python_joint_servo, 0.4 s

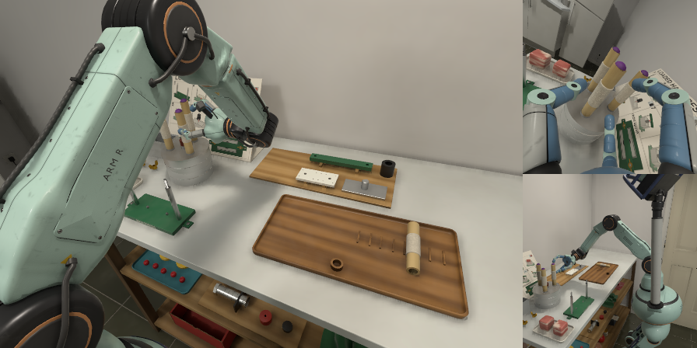R joints 1 39 97 90 81 -55, 543 234 218, 12 98 -14, 99 -11 4, 73, tips 0 -45 147, 39 22 146, -39 22 146. Torso joints 288. Base. Camera -19 -316 553, 70 42 -58, 45 -89 -9
arm.servo_j([0.025, 0.685, 1.688, 1.563, 1.406, -0.956])
arm.gripper.move(0.073)
arm.move_thumb(0.000, -0.045, 0.147)
arm.move_index(0.039, 0.022, 0.146)
arm.move_middle(-0.039, 0.022, 0.146)
torso.move(0.288)
base.move(0.000, 0.000, 0.000)

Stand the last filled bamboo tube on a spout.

arm.servo_j([0.142, 0.625, 1.697, 1.474, 1.493, -0.909])
arm.gripper.move(0.074)
arm.move_thumb(0.000, -0.045, 0.146)
